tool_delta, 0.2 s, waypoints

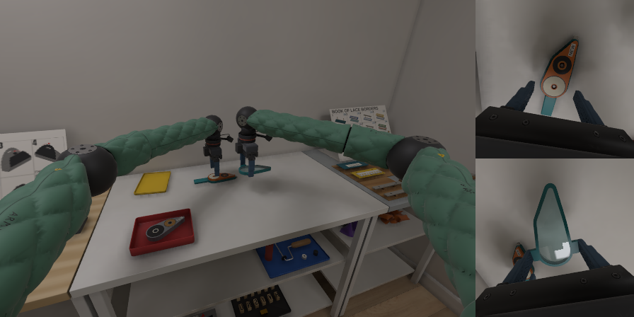R 37 391 762, 0 100 0, 32 0 -95, 85. L -106 443 855, 0 100 0, 33 0 -94, 76. Camera 498, 0 41 91, 100 0 0

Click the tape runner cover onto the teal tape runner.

R492491499500502500487 L489500466500500500500
